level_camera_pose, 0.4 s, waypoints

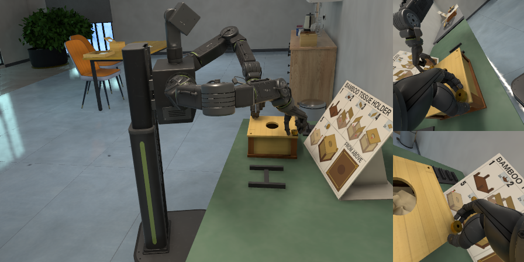R 336 481 1154, -1 100 -1, 94 1 35, 32, tips 13 17 104, 20 62 105, 5 61 105, -8 34 52, -18 33 47. L 222 481 1376, 0 100 2, -10 -2 99, 32, tips 14 -17 105, 20 -62 105, 6 -62 106, -8 -34 51, -18 -34 46. Base. Camera 592, -2 37 93, 100 6 0
R584620538499600499594501535032t500500500i500500500m500500500r500500500l500500500 L556620594500600502490498599032t500500500i500500500m500500500r500500500l500500500 B500500500

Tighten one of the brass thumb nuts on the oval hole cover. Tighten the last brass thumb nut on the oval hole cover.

R585620538500600500546500589032t500500501i500499500r499500503l501500501 L555620594500600501426499567032t500501500r500500503l500501503
